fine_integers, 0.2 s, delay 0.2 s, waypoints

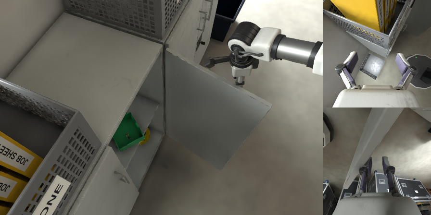R 437 -672 834, -11 -16 -98, 54 -84 8, 28. L 589 222 1134, 48 -48 -73, -81 -56 -16, 96. Camera 382 -147 1540, 27 -38 -89, -84 -55 -2
43703,-67186,83359,28862,8394,-2257,2819,58936,22158,113376,24021,-13546,10415,9600

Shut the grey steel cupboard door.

44981,-56624,83333,28378,9267,-869,2819,58970,22237,113374,24005,-13536,10442,9600
